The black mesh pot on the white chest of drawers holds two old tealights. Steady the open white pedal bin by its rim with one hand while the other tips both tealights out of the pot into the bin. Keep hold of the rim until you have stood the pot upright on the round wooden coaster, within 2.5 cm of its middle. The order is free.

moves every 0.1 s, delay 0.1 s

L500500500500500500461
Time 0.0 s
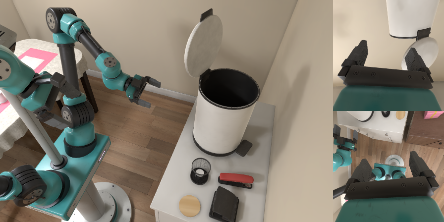C547 R434619360556582508497511401094 L488672428591522466540470587094

R502502500 L502499496501501499500
R506506499499500499500 L504498490503503498500
R512513498498499497500 L508496481507506496500
R518520497497499496500 L512494472510508493500
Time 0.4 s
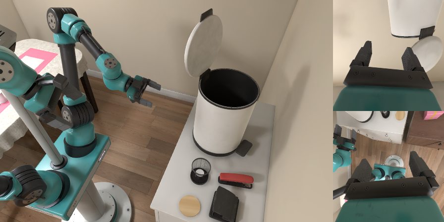C547 R436620360557582507498510401094 L489671425591521463542466584071

R523525496497499495500 L516492467511509491500
R526528497496498495500 L516491467512510490500
R527529496496498495500 L516491468512510489500
R527530496496498495500 L516492469512509489500
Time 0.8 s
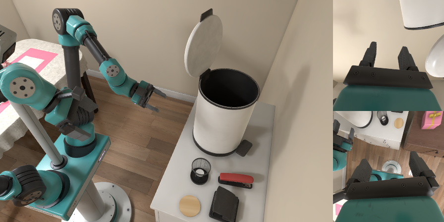C547 R446632359563578504501505400094 L496668411587516454547446570055

R527530496496497495500 L516491469513509489500
R527529497497497496500 L515491472513509489500
R527530496497497496500 L515492475512509489500
R527530497497496497500 L515492477512508490500
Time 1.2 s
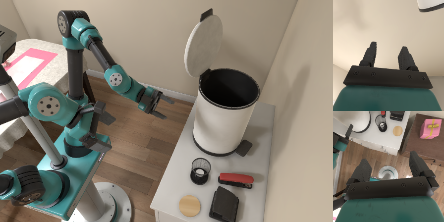C547 R457643357567574503505500400094 L502665399583512446546429554055

R527530497497495497500 L514493478513508490500
R527530497498495497500 L514493479513509490500
R526529497498495497500 L513493482513509491500
R527530498499495497500 L513493484514509491500
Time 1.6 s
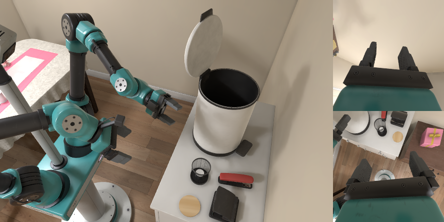C547 R470658356570571505512495401094 L509661388576512436538412529055

R526529499499495497500 L512494487514509492500
R527529498499494497500 L511495488514508493500
R527529499500494497500 L510494490514509493500
R527530499501494497500 L510495490514510493500
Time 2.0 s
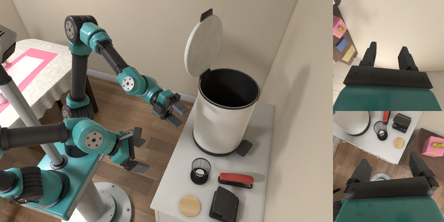C547 R482671355573568511521493402094 L515659383569518430530405505055

R526530499501493497500 L509496493514509493500
R527530499502492497500 L509496494515509494500
R527529500502492496500 L509496496515510495500
R527529500503492496500 L508497497515510495500
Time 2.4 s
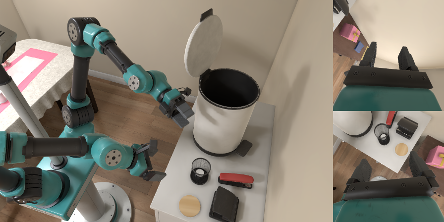C547 R493683355574565519530494405094 L518657380561526425520404483055

R527530501504491496500 L507497498515510494500
R527529502504491495500 L507497499514510494500
R527528502505490494500 L508497501514509493500
R527528502506490493500 L509497502515509492500
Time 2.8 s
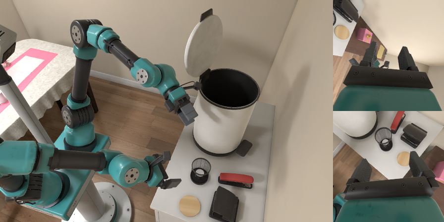C547 R506698356574558533543496410094 L522656379551540424506410457055

R526527503507489492500 L508497502515508492500
R524525505507489492500 L508498504514507492500
R522523505508489492500 L508497505514506491500
R520519507508489491500 L508498506515505490500
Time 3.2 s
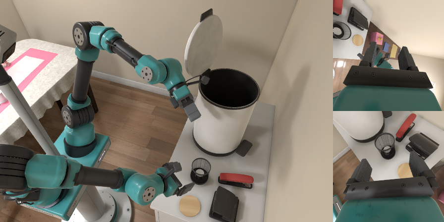C547 R517710358573545551558500418094 L526655381548550428489422438055

R516516506508489491500 L507498506515505489500
R512513506508490492500 L507498508514505489500
R509510506507491493500 L507497509514504489500
R507507506506493493500 L507498510515504489500
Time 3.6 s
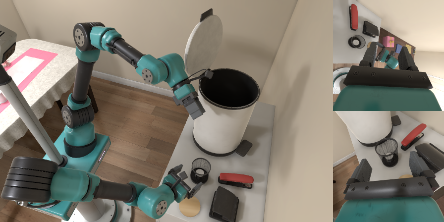C547 R524716360568529567570501429094 L529654384551557436472441424055

R505504505505495495500 L506499510515504489500
R503502503504496496500 L506499511515503490500
R502501502502497497500 L505499511514503490500
L504499510513503491500
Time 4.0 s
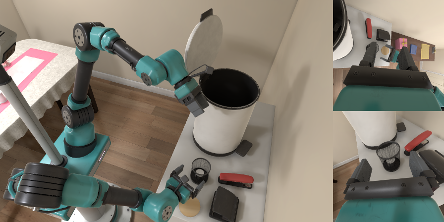C547 R525718362565520573575500434094 L531653388557562445461462416055

L503499509511503493500
L503500506508502495500
L502500504505501497500
L501500502
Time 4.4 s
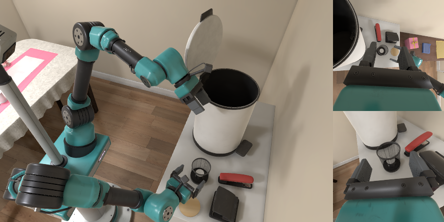C547 R526718362564519574576500435094 L533653392562564454454482413055

L500500501501500499500
hold
hold
R500500501
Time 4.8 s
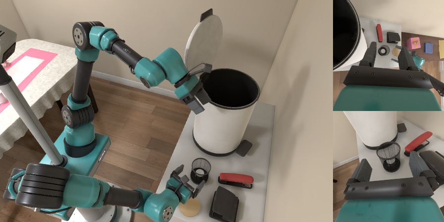C547 R526718362564519574576500435094 L533653392562564454453484413055

R501500504 L501501504503501498500
R503501507 L503502508507502496500
R508507512 L504503512512503494500
R513513516 L506505515515504493500
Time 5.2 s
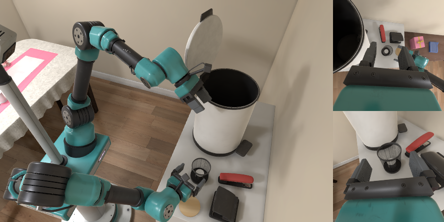C547 R527719365564519574576500435094 L534653394564564458451492413055

R515516517 L507506516516504492500
R514516516 L508507515516504491500
R512514514 L509508514516504491500
R511512513 L512509514516504491500
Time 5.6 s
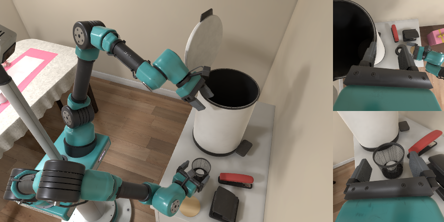C547 R533725372564519574576500435094 L537656401570565469446520418055

R509511511 L513511511516504491500
R508509509 L514513510516504492500
R506508507 L515515508515504492500
R505505505 L514516506513503493500
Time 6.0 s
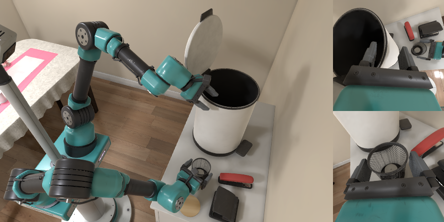C547 R537730377564519574576500435094 L543661406576561480445545430055

R503503503 L511512503507502496500
R501502502500500500493 L507506501502501499493
R501501501 L503503501
R501501501500500500493 L502502500
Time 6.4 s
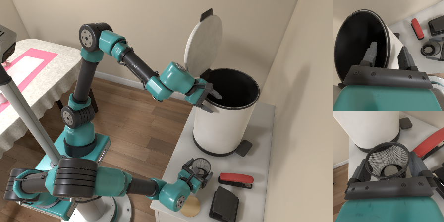C547 R538731378564519574576500435087 L547666408579559484446554436049

R500500500500500500493 L500501500500500500493
R500500500500500500493 L500500500
R500499500500500500493 L500499500500500500493
hold
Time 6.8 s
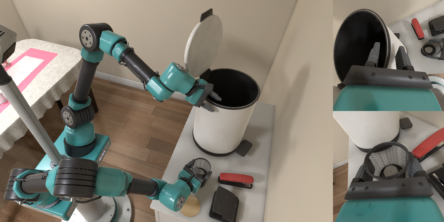C547 R538731378564519574576500435078 L547666408579559484446554436037

L500500500500500500493
R500500500500500500493
R500500500500500500504 L500500501500499500493
hold
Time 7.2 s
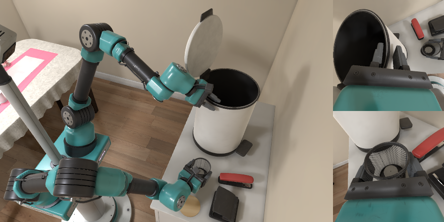C547 R538731378564519574576500435078 L547666407579560483446554436024

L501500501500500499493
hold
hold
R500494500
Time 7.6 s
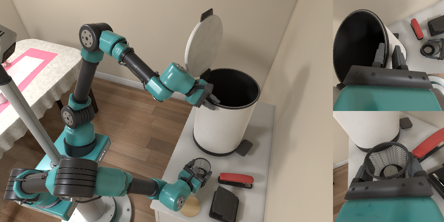C547 R538731378564519574576500435078 L547666407578560483445554436022

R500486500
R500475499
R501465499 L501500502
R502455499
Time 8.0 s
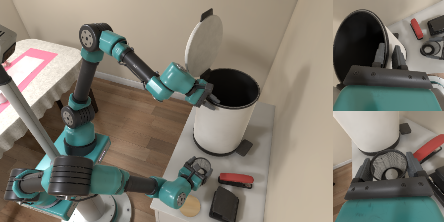C547 R538723378564519574576500435079 L547666407578560483445554436022

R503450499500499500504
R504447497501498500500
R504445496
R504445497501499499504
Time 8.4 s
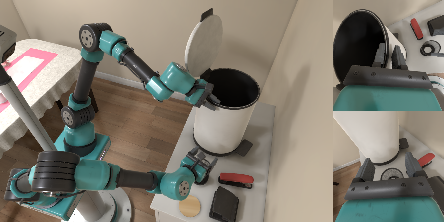C547 R539701377563519575577501436073 L547666407578560482445554436022

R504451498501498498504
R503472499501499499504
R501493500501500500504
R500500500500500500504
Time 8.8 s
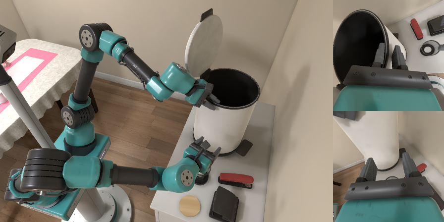C547 R541685376562518576578500437061 L547666407578560482445553436022

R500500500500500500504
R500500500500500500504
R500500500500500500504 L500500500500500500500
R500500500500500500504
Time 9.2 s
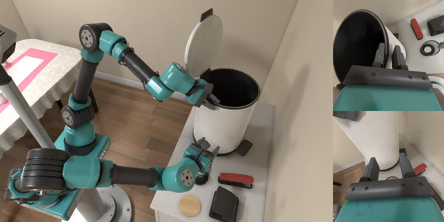C547 R541685376562518577578500437049 L547666407578560482445553436022

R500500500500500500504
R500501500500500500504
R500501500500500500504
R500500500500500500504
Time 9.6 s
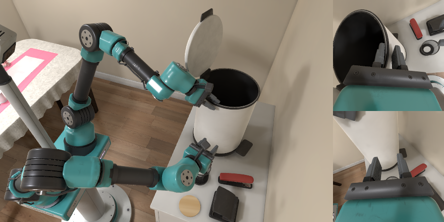C547 R541685376562518577578500437037 L547666407578560481444553436021

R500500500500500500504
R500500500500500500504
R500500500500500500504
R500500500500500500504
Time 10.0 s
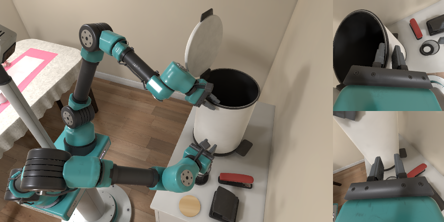C547 R541685376562518577578500437025 L547666407578560481444553436021

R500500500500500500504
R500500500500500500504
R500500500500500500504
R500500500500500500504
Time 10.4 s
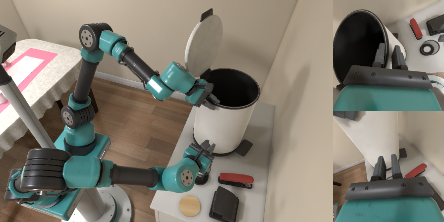C547 R541685376562518577578500437013 L547666407578560481444553436021

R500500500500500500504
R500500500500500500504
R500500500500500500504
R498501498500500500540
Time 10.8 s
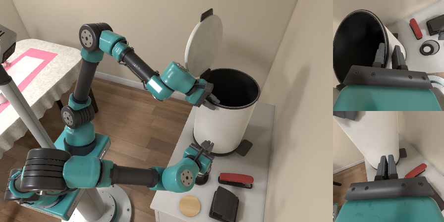C547 R541685376562518577578500437001 L547666407578560481444553436021

R493503494500500500540
R486508487500500500540
R477518479499501500540
R472528474499501500540
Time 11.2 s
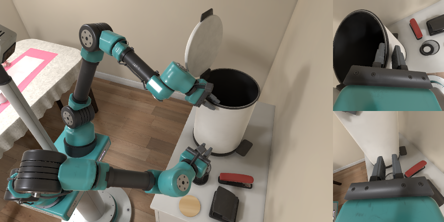C547 R536687372562518576578500437024 L547666407578560481444553436021

R474537477500501501540
R481544482500501501540
R489545490499501500540
R495541496499501500539
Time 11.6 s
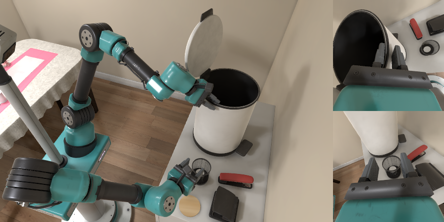C547 R526704363564518575576500435060 L547666407578560481444553436021

R499532501
R501522502
R501512502
R500504500
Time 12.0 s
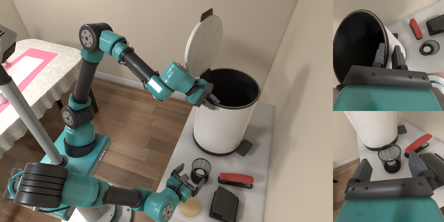C547 R526717363564519575576500435094 L547666407578560481444553436021

hold
hold
R504506505
R508512511
